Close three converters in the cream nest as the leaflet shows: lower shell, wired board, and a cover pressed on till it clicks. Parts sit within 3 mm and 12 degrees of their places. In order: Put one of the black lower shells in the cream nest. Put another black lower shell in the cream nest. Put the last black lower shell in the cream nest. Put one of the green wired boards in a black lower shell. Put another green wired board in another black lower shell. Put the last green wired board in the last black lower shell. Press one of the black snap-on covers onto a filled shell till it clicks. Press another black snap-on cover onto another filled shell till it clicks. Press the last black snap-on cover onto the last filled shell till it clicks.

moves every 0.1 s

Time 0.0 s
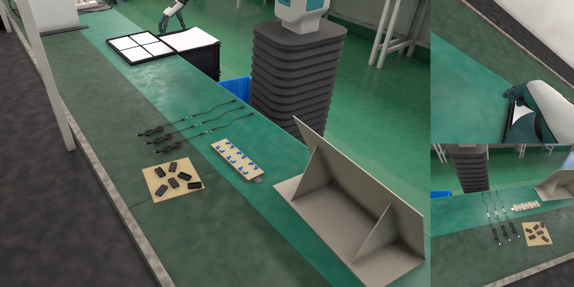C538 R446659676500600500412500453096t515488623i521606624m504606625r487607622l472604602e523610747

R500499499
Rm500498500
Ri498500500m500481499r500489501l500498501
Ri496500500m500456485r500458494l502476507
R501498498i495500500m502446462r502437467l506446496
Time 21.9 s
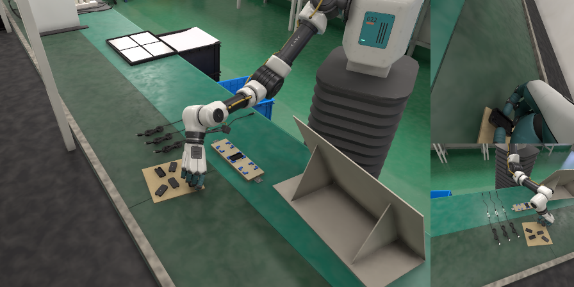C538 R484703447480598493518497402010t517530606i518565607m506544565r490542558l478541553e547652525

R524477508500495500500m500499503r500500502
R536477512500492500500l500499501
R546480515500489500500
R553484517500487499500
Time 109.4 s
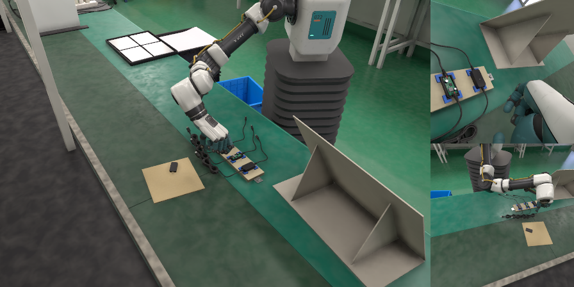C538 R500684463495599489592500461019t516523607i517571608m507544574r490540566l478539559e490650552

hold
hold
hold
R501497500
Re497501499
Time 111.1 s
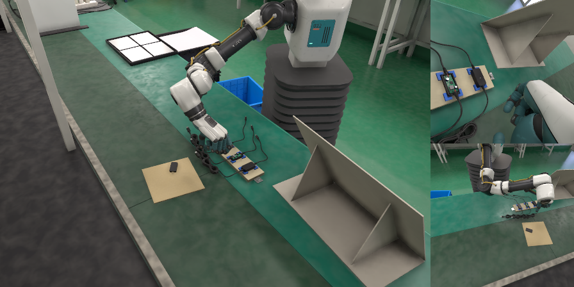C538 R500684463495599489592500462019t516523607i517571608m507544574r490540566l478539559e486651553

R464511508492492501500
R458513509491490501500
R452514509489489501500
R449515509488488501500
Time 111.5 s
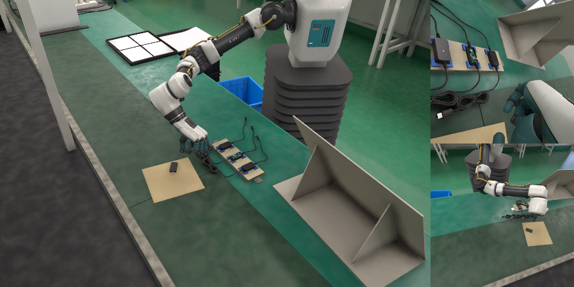C538 R481690465496597474597497476019t516523607i517571608m507544574r490540566l478539559e481645557

R454514509490489502500
R461512508491491502500
R470508506493493501500
R478505505495494501500
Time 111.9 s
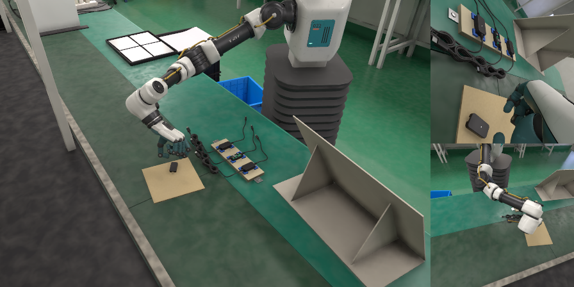C538 R464696468500592461599496489019t516523607i517571608m507544574r490540566l478539559e482644552

R489502503
R497500502499499501500
hold
hold
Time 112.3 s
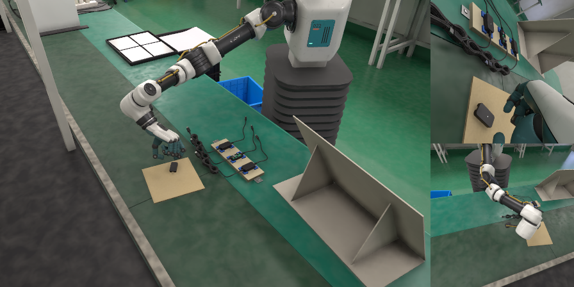C538 R461697468500591459600496492019t516523607i517571608m507544574r490540566l478539559e483644549

hold
hold
R501498502
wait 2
R506504503500499500500
R510512503500498500500
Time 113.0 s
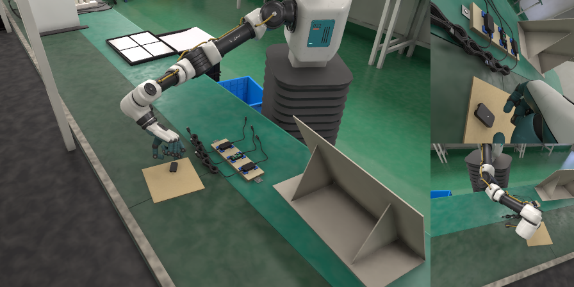C538 R461697468500591459600496493019t516523607i517571608m507544574r490540566l478539559e483644550

R511517503500498500500
R508517502
R505514502500499501500
R503509502
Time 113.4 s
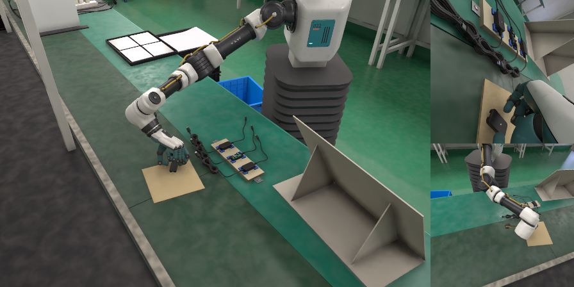C538 R464704469501591459600496495019t516523607i517571608m507544574r490540566l478539559e485648550

R502504501
hold
hold
R501497502t501505500i501495500
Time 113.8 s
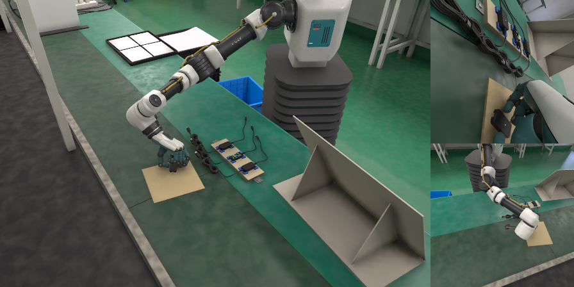C538 R464706469501591459600497495019t516523606i517571608m507544574r490540566l478539559e486649549

hold
Ri501495500
R501497501i500495500
Rt500501500i500495500
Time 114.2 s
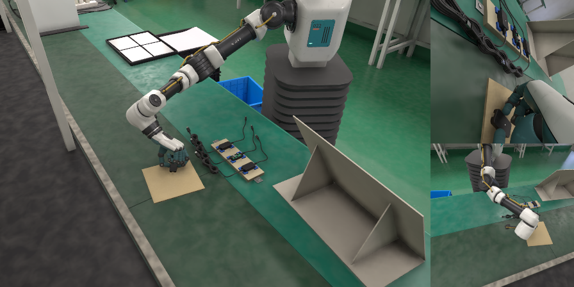C538 R464706469501591459600497495011t517528607i518565608m507544574r490540566l478539559e485649549

Rt500498499i500499499
Rt500501499i501498498m500500498r500500498l501500499
Rt500502499m500500497r500500497l501500497
Rt500504499i500496499m500500497r500500497
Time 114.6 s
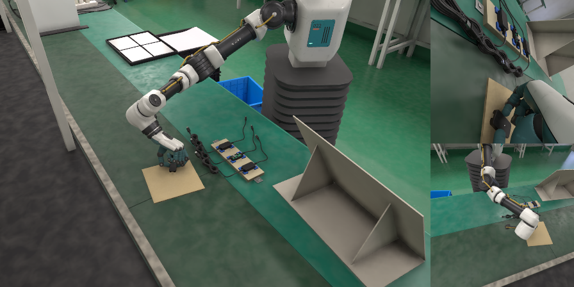C538 R464706469501591459600497495011t517528606i518563607m507544572r490540565l479539558e485648549

R502496502i500496499m500500497r500500497l501500497
R502494502t500503499m500500497r500500497
R501492502i501495498m500500497r500500497l500501498
R501490501m500500497r500500497l500501498
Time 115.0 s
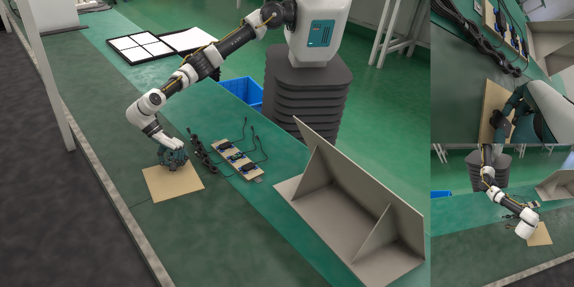C538 R464705469501591459600497495010t517529607i518563608m507544568r490540561l479539555e485648550

R504488501500502500500m500500497
R508487500502505501500
R516485498504509502500m500500498r500501499l500501499
R528484494505512503500
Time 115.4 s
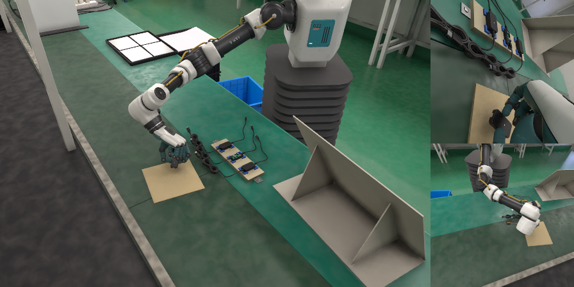C538 R466701468498592461600498490010t517529607i518563608m507544565r490540559l479540553e482646555

R539482493505513504500
R549479493505513505500r500501499
R554478495504514505500
R555480498502515506500
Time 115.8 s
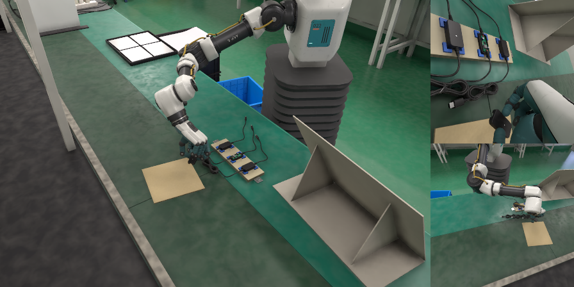C538 R484693465484594471595507470010t517529607i518563608m507544564r490542558l478541552e479644563

R552484503500516506500
R548488506498518505500
R544493511495521503500
R540497516493523500500
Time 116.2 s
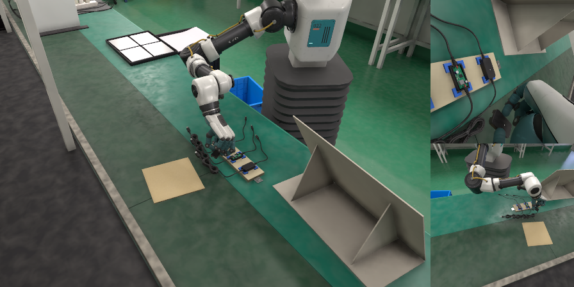C538 R501689467471592475586513450010t517529607i518563608m507544564r490542558l478541552e481648568

R534500520492523497500
R529503523492522495500e507516527
R523505523492519495500e509515528
R518505521494515495500e509513526
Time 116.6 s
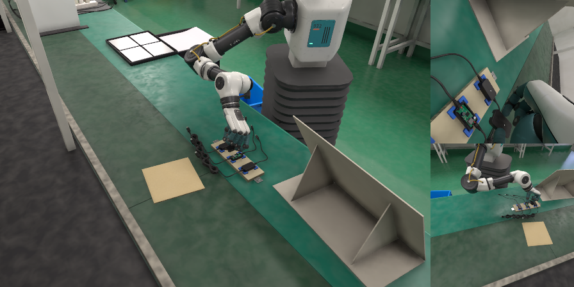C538 R515690477467591474564501423010t517529607i518563608m507544564r490542558l478541552e484655579

R512503515496510496500
R506501507498505498500
hold
hold
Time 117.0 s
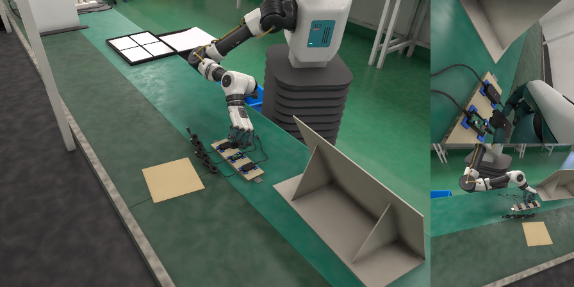C538 R518691481468591474556496417010t517529607i518563608m507544564r490542558l478541552e487658584

hold
hold
hold
R501499499
R501499498
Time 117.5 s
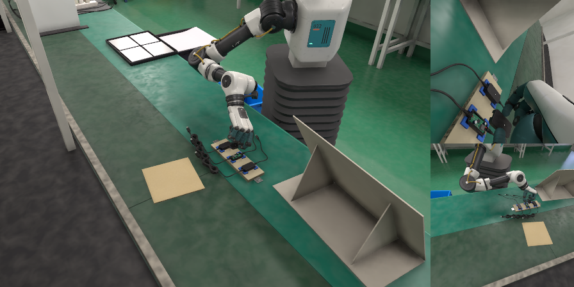C538 R518691480468591474556496417010t517529607i518563608m507544564r490542558l478541552e487659584

hold
hold
hold
R502505500
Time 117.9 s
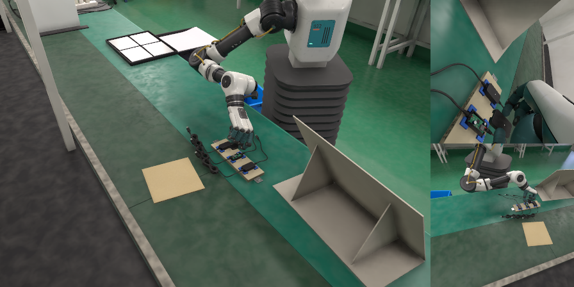C538 R518691480468591474556496417010t517529607i518563608m507544564r490542558l478541552e487659584

R502511500
R503516500
R503517501
R502515501
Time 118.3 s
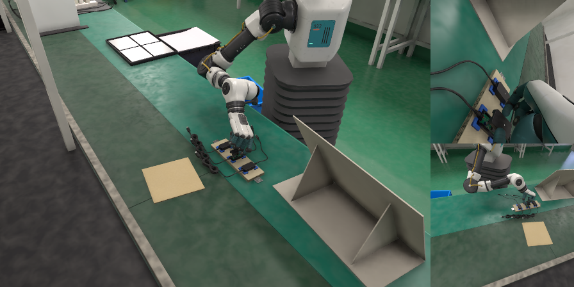C538 R519698480468591474556496417010t517529607i518563608m507544564r490542558l478541552e496669586

R501512501
R501508500
R502504500
R501501500
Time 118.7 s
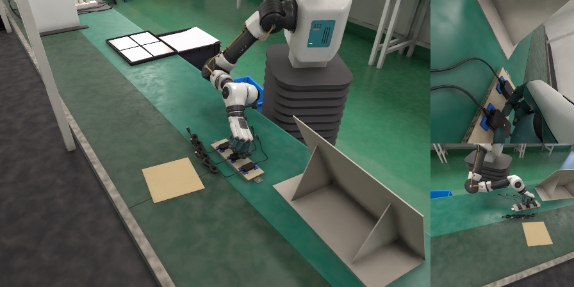C538 R519702480468591474556496417010t517529607i518563608m507544564r490542558l478541552e500672587

R501500500
R501500500
hold
hold
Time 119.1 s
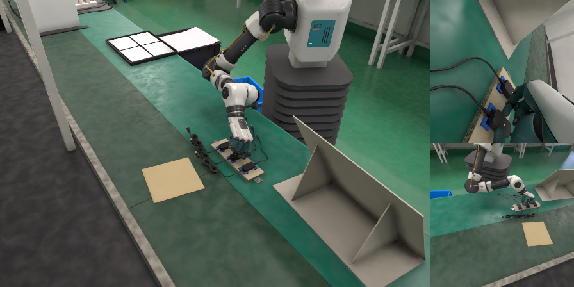C538 R518702480468591474556496417010t517529607i518564608m507544564r490542558l478541552e500673587

R501501500t500508496i501490496m500500501
R501504500t501516492i503483491
R501506500t503522488i505478486
R501507500t503522488m500501499r499501499l500500499
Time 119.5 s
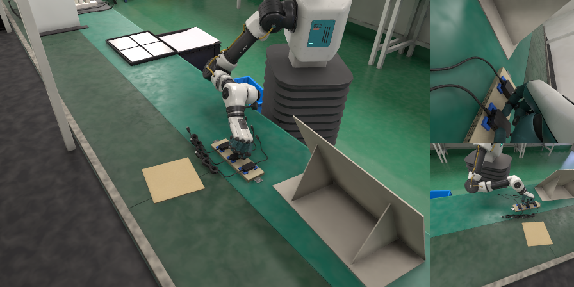C538 R518702480468591473556496417010t517529606i518564608m507544565r490542558l478541552e501673588

R501509500m500501498
Rr500501498l500501499
R501509500t503521489
hold
